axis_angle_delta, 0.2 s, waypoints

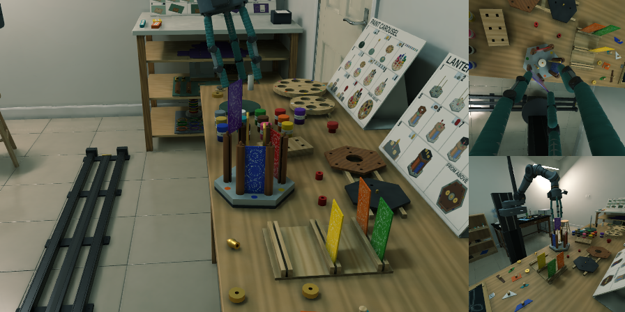R 676 156 1087, 23 -18 -96, 75 -59 30, 63. Base. Camera 564 -799 1360, 9 90 -43, 99 -10 0

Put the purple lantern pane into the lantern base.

position: 0.0 0.0 -0.5; gripper: 5.7
base: 0.0 0.0 0.0
